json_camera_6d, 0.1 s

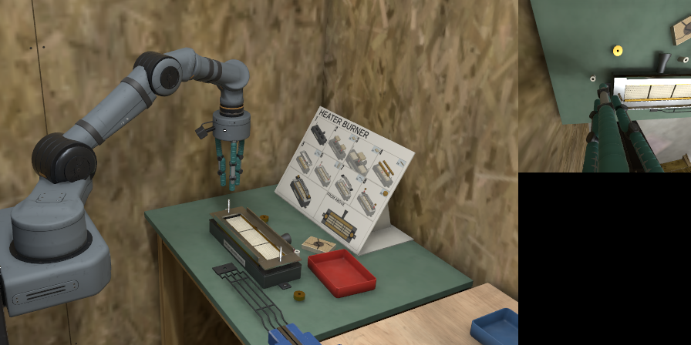R -78 27 1683, -3 92 40, 95 15 -27, 29. Base. Camera 826, 3 -92 -40
{"arm": {"position": [-0.078, 0.027, 1.683], "rotation": [0.306, -0.374, 0.876, 0.951, 0.149, -0.269], "gripper": 0.029}, "base": [0.000, 0.000, 0.000]}

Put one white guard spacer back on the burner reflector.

{"arm": {"position": [-0.087, 0.033, 1.712], "rotation": [0.340, -0.378, 0.861, 0.940, 0.166, -0.298], "gripper": 0.027}, "base": [0.000, 0.000, 0.000]}
